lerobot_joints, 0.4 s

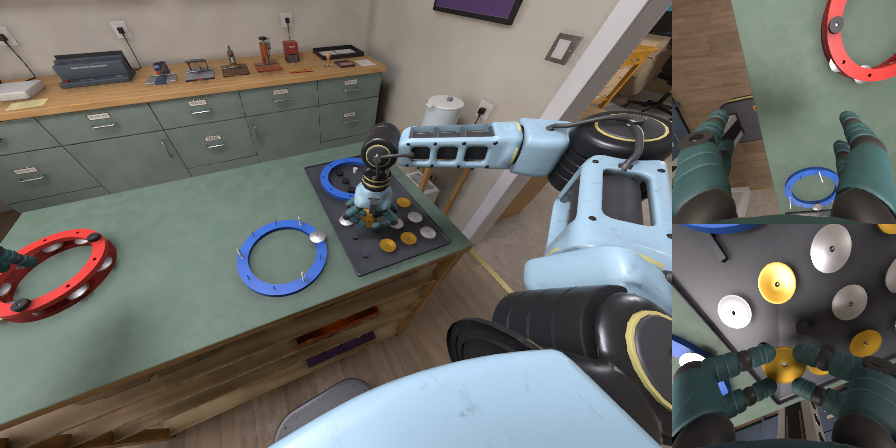R joints 113 66 -118 115 -85 80 -9, 428 -282 54, 0 0 -100, -57 -82 0, 13, tips 19 -15 108, 19 15 108, -19 15 108, -19 -15 108. L joints 125 70 -107 104 -75 102 22, 437 342 199, 0 0 -100, 98 -21 0, 112, tips 19 66 131, 19 -66 131, -19 -66 131, -19 66 131. Torso joints 680. Base. Head -26 49. Camera 123 -35 497, 59 -29 -76, -44 -90 0
{"right_j1.pos": 112.9, "right_j2.pos": 66.3, "right_j3.pos": -118.5, "right_j4.pos": 115.2, "right_j5.pos": -85.1, "right_j6.pos": 79.6, "right_j7.pos": -9.0, "right_grip.pos": 12, "right_thumb_x.pos": 18.6, "right_thumb_y.pos": -14.5, "right_thumb_z.pos": 108.2, "right_index_x.pos": 18.6, "right_index_y.pos": 15.1, "right_index_z.pos": 108.0, "right_middle_x.pos": -18.6, "right_middle_y.pos": 15.0, "right_middle_z.pos": 107.7, "right_ring_x.pos": -18.6, "right_ring_y.pos": -14.8, "right_ring_z.pos": 107.7, "left_j1.pos": 124.6, "left_j2.pos": 69.9, "left_j3.pos": -107.2, "left_j4.pos": 104.0, "left_j5.pos": -75.1, "left_j6.pos": 102.1, "left_j7.pos": 21.5, "left_grip.pos": 100, "left_thumb_x.pos": 18.6, "left_thumb_y.pos": 66.1, "left_thumb_z.pos": 131.0, "left_index_x.pos": 18.6, "left_index_y.pos": -66.1, "left_index_z.pos": 131.0, "left_middle_x.pos": -18.6, "left_middle_y.pos": -66.1, "left_middle_z.pos": 131.0, "left_ring_x.pos": -18.6, "left_ring_y.pos": 66.1, "left_ring_z.pos": 131.0, "t1.pos": 680.2, "forward.pos": 0.0, "left.pos": 0.0, "turn_left.pos": 0.0, "pan.pos": -26.3, "tilt.pos": 49.1}

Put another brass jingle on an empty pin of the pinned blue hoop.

{"right_j1.pos": 111.2, "right_j2.pos": 47.7, "right_j3.pos": -115.4, "right_j4.pos": 117.5, "right_j5.pos": -81.6, "right_j6.pos": 75.4, "right_j7.pos": 10.3, "right_grip.pos": 0, "right_thumb_x.pos": 18.6, "right_thumb_y.pos": -12.0, "right_thumb_z.pos": 107.0, "right_index_x.pos": 18.6, "right_index_y.pos": 11.9, "right_index_z.pos": 105.9, "right_middle_x.pos": -18.6, "right_middle_y.pos": 11.8, "right_middle_z.pos": 105.7, "right_ring_x.pos": -18.6, "right_ring_y.pos": -11.3, "right_ring_z.pos": 105.7, "left_j1.pos": 124.7, "left_j2.pos": 69.9, "left_j3.pos": -107.2, "left_j4.pos": 103.9, "left_j5.pos": -75.0, "left_j6.pos": 102.2, "left_j7.pos": 21.5, "left_grip.pos": 100, "left_thumb_x.pos": 18.6, "left_thumb_y.pos": 66.1, "left_thumb_z.pos": 131.0, "left_index_x.pos": 18.6, "left_index_y.pos": -66.1, "left_index_z.pos": 131.0, "left_middle_x.pos": -18.6, "left_middle_y.pos": -66.1, "left_middle_z.pos": 131.0, "left_ring_x.pos": -18.6, "left_ring_y.pos": 66.1, "left_ring_z.pos": 131.0, "t1.pos": 679.2, "forward.pos": -0.2, "left.pos": -0.2, "turn_left.pos": 0.0, "pan.pos": -26.3, "tilt.pos": 49.0}
